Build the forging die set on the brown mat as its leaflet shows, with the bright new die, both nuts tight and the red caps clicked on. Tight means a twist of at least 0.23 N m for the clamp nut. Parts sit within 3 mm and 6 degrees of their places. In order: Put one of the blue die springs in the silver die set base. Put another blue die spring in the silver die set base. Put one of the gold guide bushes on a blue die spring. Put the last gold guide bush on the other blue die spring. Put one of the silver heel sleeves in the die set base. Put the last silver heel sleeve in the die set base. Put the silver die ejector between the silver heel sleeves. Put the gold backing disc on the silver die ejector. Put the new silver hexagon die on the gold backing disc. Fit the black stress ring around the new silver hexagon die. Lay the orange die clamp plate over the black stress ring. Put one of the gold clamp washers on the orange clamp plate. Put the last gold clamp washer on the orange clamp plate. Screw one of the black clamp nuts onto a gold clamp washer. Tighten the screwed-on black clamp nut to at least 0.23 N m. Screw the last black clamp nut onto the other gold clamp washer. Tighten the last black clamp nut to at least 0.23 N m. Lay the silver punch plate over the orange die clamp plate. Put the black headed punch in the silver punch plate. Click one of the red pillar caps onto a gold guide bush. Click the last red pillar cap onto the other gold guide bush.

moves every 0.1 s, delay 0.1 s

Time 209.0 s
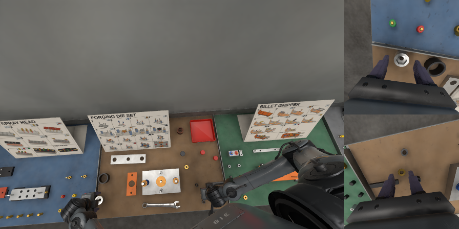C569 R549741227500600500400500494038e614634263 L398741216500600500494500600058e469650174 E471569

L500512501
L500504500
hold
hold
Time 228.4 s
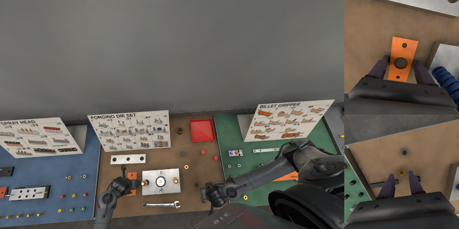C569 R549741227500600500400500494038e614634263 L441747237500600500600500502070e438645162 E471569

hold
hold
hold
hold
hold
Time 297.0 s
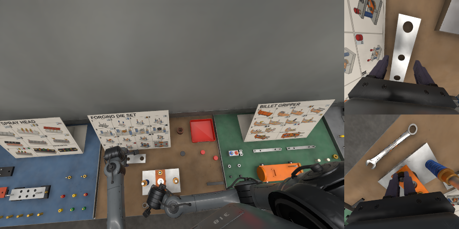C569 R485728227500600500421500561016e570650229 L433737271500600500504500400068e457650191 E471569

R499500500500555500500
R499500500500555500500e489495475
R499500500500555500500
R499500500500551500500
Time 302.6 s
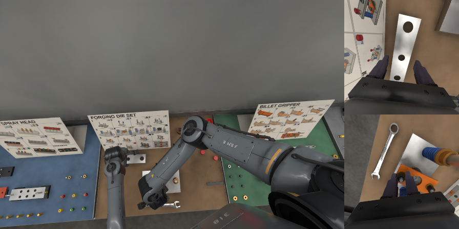C569 R485728227500600500440500580017e525624282 L433738271500600500504500400068e457650191 E471569

R500500500500547500500
R500500500500555500500
R500500500500555500500
R499500500500555500500
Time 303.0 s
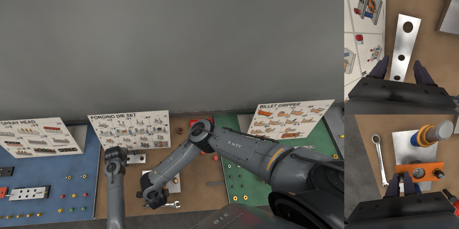C569 R485728227500600500506500600016e534632279 L433737272500600500504500400068e457650191 E471569

R499500500500555500500
R499500500500556500500
R500500500500556500500e527520480
R499500500500555500500
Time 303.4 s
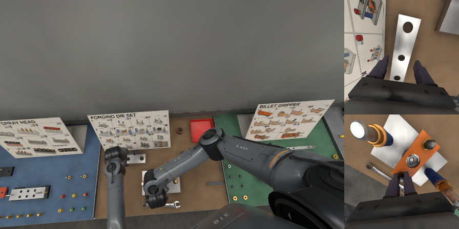C569 R485728227500600500579500562016e545640272 L433738272500600500504500400068e457650191 E471569

R499500500500555500500
R499500500500555500500
R499500500500556500500
R499500500500556500500
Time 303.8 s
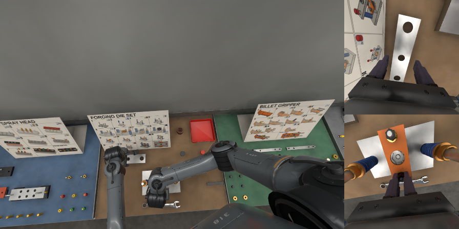C569 R485728227500600500598500482016e556646261 L433737271500600500504500400068e457650191 E471569

R500500500500555500500
R500500500500555500500
R500500500500555500500
R500500500500555500500
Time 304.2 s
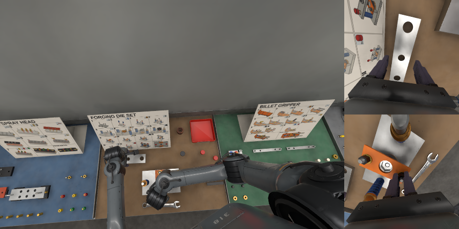C569 R485728227500600500551500414016e565650250 L433737271500600500504500400068e457650191 E471569

R500500500500555501500
R500500500500555501500
R500500500500555500500
R500500500500555500500
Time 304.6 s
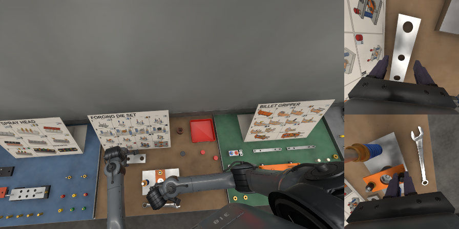C569 R485728227500600500469500405016e571650243 L433737271500600500504500400068e457650191 E471569

R500500500500555500500
R500500500500555500500
R500500500500555500500
R500500500500555500500
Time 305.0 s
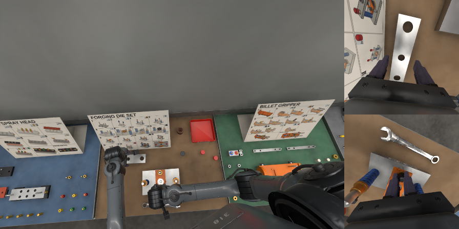C569 R485728227500600500408500460016e572650237 L433737271500600500504500400068e457650191 E471569

R500500500500555500500
R500500500500555500500
R500500500500555500500e495499486
R500500500500555500500
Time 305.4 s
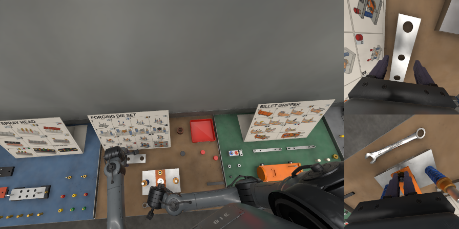C569 R485728227500600500410500543016e571650231 L433737271500600500504500400068e457650191 E471569

R500500500500555500500
R500500500500555500500
R500500500500555500500
R499500500500555500500e486493473
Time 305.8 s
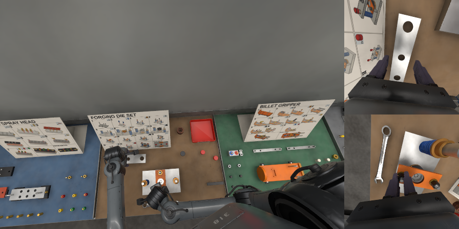C569 R485728227500600500473500596016e566648220 L433737271500600500504500400068e457650191 E471569

R500500500500551500500
R500500500500531500500
R500500500500511500500
hold
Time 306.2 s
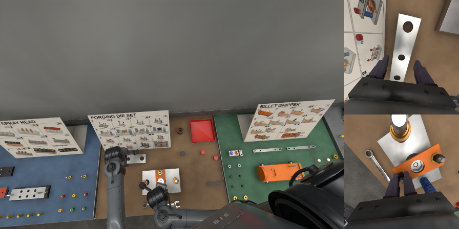C569 R485728227500600500532500595016e562646212 L433737272500600500504500400068e457650191 E471569

hold
R500500500500498500510
R500500500500496500500
R500500500500493500500
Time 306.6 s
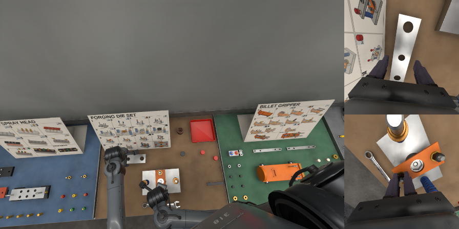C569 R485728227500600500531500595016e562646213 L433737272500600500504500400068e457650191 E471569

R500500500500487500500
R499499500500469500500e510506520
R499499500500452500500
R501500501500444500500
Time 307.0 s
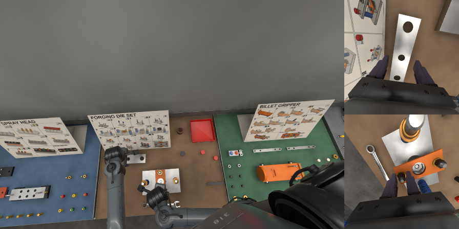C569 R485728227500600500496500600026e566648221 L433737271500600500504500400068e457650191 E471569

R500500500499442500500
R500500500499442500500
R500500500500442500500
R500500500500442501500
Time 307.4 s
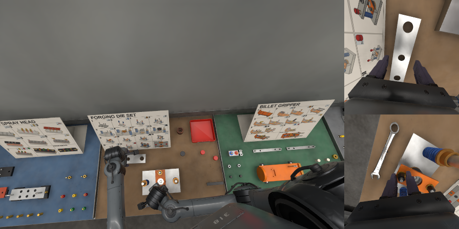C569 R485728227501600500421500561026e570650231 L433738272500600500504500400068e457650191 E471569

R500500500499443500500
R500500500499443500500
R499500500499443500500
R500500500499443500500
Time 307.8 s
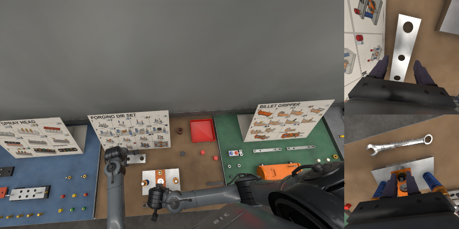C569 R485728227500600500403500477026e572650237 L433738272500600500504500400068e457650191 E471569

R500500501500443500500e498500517
R500500500500443500500
R500500500499443500500
R500500499499443500500
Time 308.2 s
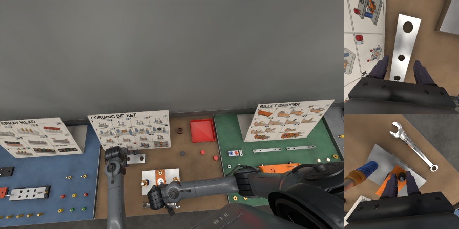C569 R485728227500600501456500410026e570650244 L433737272500600500504500400068e457650191 E471569

R500500500500443500500
R499500501500442500500
R499500500500442499500e481497519
R500500500500443499500
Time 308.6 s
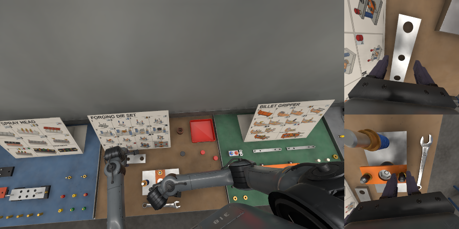C569 R485728227499600500542501409026e565649252 L433738272500600500504500400068e457650191 E471569

R500500500500443500500
R500500499499443499500
R500500500500443499500
R499500500500443500500
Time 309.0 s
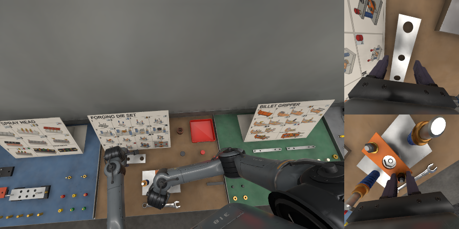C569 R485728227500600500597500474026e555646263 L433738272500600500504500400068e457650191 E471569

R500500500500443500500
R500500500500443499500
R500500500500443499500
R500499500499443499500
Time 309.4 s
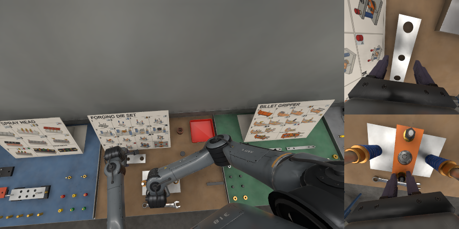C569 R485728227500600501581500558026e543638273 L433738272500600500504500400068e457650191 E471569

R500499500499447500500
R499500500500467500500
hold
R500500499
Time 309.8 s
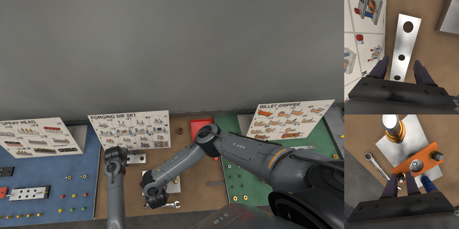C569 R485728228500600500532500595026e536633277 L433737272500600500504500400068e457650191 E471569

hold
R500500500500500500474
hold
hold
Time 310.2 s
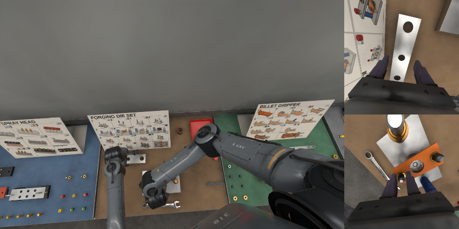C569 R485728227500600500532500595025e536633277 L433737272500600500504500400068e457650191 E471569

hold
hold
hold
R501500500500504500500
R500500500500524500500
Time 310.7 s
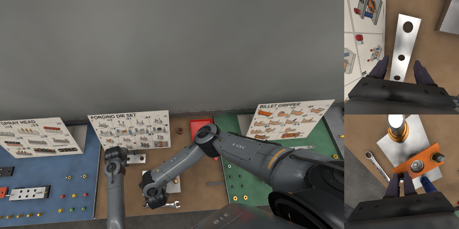C569 R485728227500600500532500595016e536634277 L433737272500600500504500400068e457650191 E471569

R500500500500545500500
R500500500500555500500
R500500500500557500500
R500500500500557500500
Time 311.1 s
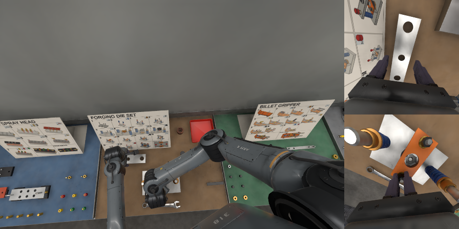C569 R485728227500600500584500554016e546641271 L433737272500600500504500400068e457650191 E471569

R500500499500557500500
R500500499500557501500
R499500499500557501500
R499500499500557500500
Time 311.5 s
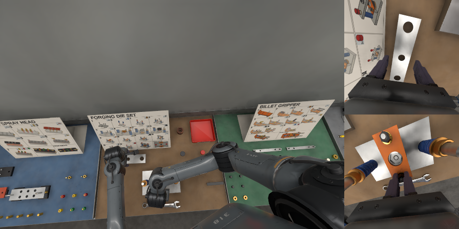C569 R485728227500600500595500470016e557647260 L433737272500600500504500400068e457650191 E471569

R499500499500557500500
R499500500500557500500
R499500500500557500500
R499500500500556501500
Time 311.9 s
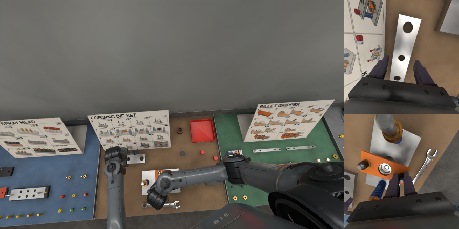C569 R485728227500600500539500408016e566650250 L433738271500600500504500400068e457650191 E471569

R499500500500557501500
R499500500500557500500
R499500500500556500500
R499500501500556501500
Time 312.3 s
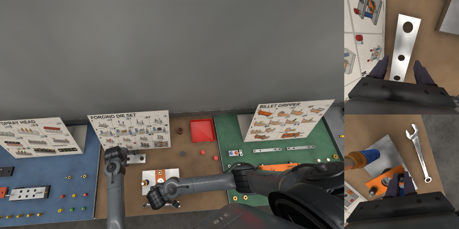C569 R485728227500600500455500411016e571650242 L433738271500600500504500400068e457650191 E471569

R499500501500557501500
R499500501500557500500
R499500501500557500500
R499500501500557500500
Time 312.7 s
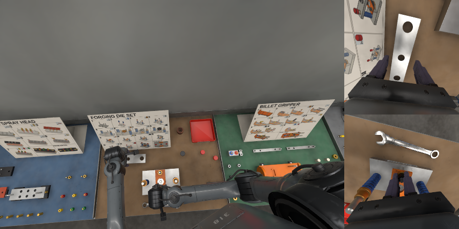C569 R485728227500600500403500477016e572650236 L433738271500600500504500400068e457650191 E471569

R500500501500556500500
R500500501500556500500e496499486
R500500501500556500500 L500502501
R500500501500556500500 L501511501
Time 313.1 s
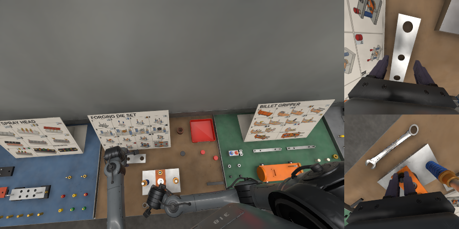C569 R485728227500600500420500559016e570650229 L433738271500600500504500400068e457650191 E471569

R500500501500555500500 L501519501
R500500501500549500500 L501521500500501500500
R500500500500540500500 L500519501
R501500500500524500500e495498490 L500512500
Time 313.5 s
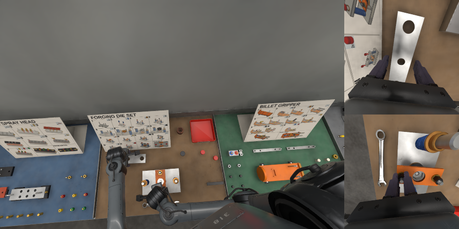C569 R485729227500600500483500599017e565648219 L433745271500600499503499400068e456649195 E471569

hold
R500500500500502500500
hold
R500500500500501500510 L500500501500500500472
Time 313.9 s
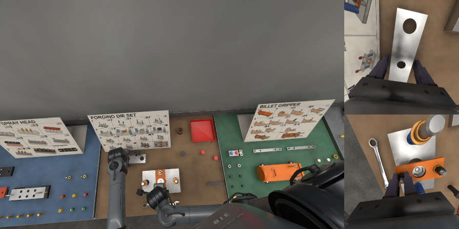C569 R485728227500600500496500600017e565648219 L433747271500600500503500400068e456649195 E471569

R500500500500501500509
hold
hold
hold
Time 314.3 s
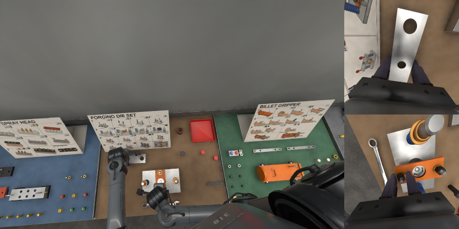C569 R485728227500600500497500600026e565648219 L433747272500600500503500400054e456649196 E471569

hold
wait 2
R500485503500500500518
R500473508500499500500
R503479525500495500500
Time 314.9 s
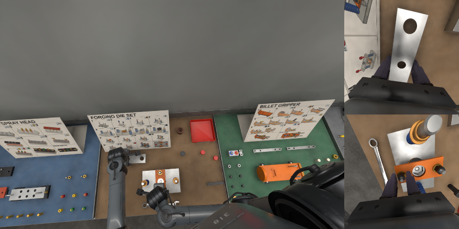C569 R485724228499600500497500600026e566649224 L433747272500600500503500400054e456649196 E471569

R506492542500492499500
R510499550500489499500
R514502549500486500500
R520505546500484500500
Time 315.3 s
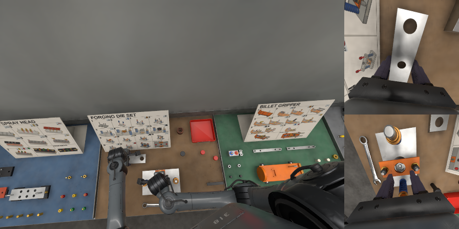C569 R488721246500600500483500599044e571650230 L433747272500600500503500400054e456649195 E471569

R523507545500484500500 L501497500e497500497
R528508541500484500500 L502486499
R532508538500484500500 L505471498
R536509535500486500500 L513461494
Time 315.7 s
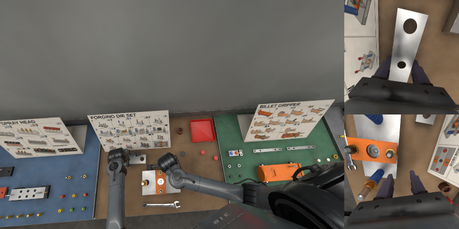C569 R499726265500600499459501591044e577652228 L433747271500600499503499400054e456652192 E471569

R537508531501489501500 L523456488501499500500
R533507522501492500500 L531458482
R524505515500495500500 L533463481
R512503509500498500500 L532465482
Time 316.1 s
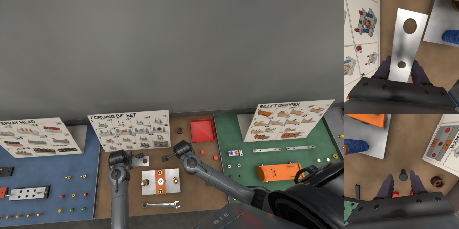C569 R515727276500600500446500584044e581648221 L445728264500600500504500400054e462650176 E471569

L532464482500499500500
L533465481
L533466481
L535470480
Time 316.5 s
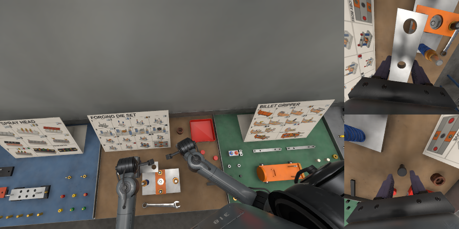C569 R517727278500600500445500583044e581648221 L459714255500600500505500400054e459649164 E471569

L537477478500499500500
L540486476
L540492476
L534495481
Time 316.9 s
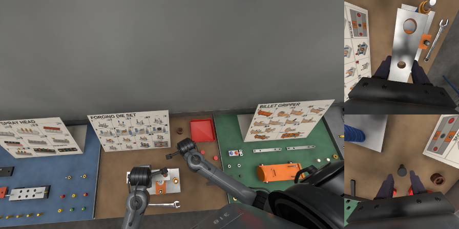C569 R517728278500600500445500583044e581648221 L476707244499600500506500400054e451647157 E471569

L524496487
L513496494
hold
L500496501
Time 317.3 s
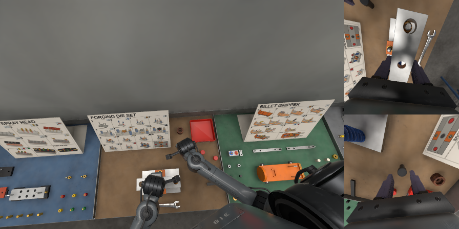C569 R517728278500600500445500583044e581648221 L485707239500600500506500400054e448646157 E471569

hold
hold
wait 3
R500509501 L500502501
R500518501e494500499 L500507501
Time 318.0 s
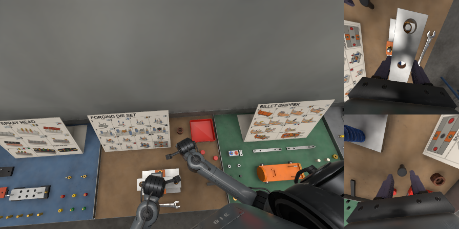C569 R517729278500600500445500584044e580648220 L485708239500600500506500400054e448646157 E471569

R499520501 L500509500
R500517501 L500509500
R499510500 L500511500
L500512500
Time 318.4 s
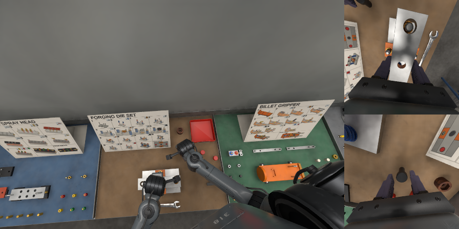C569 R517736278500600500445500583044e577648220 L485714239500600500506500400054e450647157 E471569

L500510501
L500507501
L500505500
L500504500
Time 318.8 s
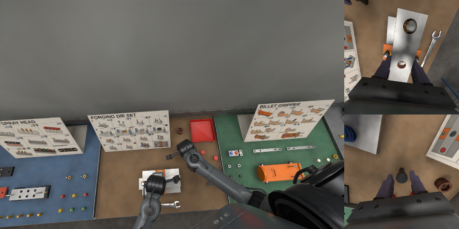C569 R517736278500600500445500583044e577648220 L485719239500600500506500400054e452647157 E471569

L500501500
hold
L500496501
hold
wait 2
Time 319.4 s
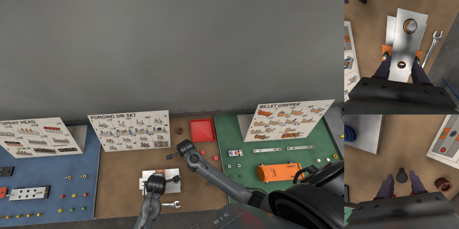C569 R517736278500600500445500583044e577648220 L485721239500600500506500400054e453647157 E471569

R500500500500500500460 L500500500500499500510
R500500501500500500460 L500500500500499500509
R500500501500500500460 L500499500
R500500500
R500500500500500500470
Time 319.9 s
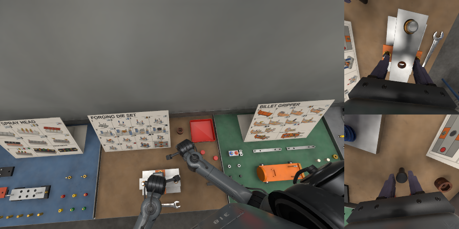C569 R517737278500600500445500584030e577648220 L485720240500600500507500400063e453647157 E471569

hold
hold
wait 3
L496486501500501500500
L489472502500502500500
